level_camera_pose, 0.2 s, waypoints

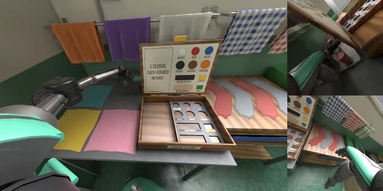R 489 150 59, 0 100 0, 43 0 90, 96, tips 15 -12 123, 21 106 124, 4 106 125, -13 107 122, -28 104 102. L -19 454 571, 20 97 14, -98 21 -3, 16, tips 15 -31 124, 21 -62 125, 4 -63 125, -12 -64 122, -28 -66 109. Base. Head 26 35. Camera 490, -4 68 74, 100 6 0
R622537265500600500543500590096t500500500i500500500m500500500r500500500l500500500 L495614393520597514402521497016t500500500i500500500m500500500r500500500l500500500 B500500500 E500500

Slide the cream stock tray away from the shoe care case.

L495615393520597514402521497017t500501500
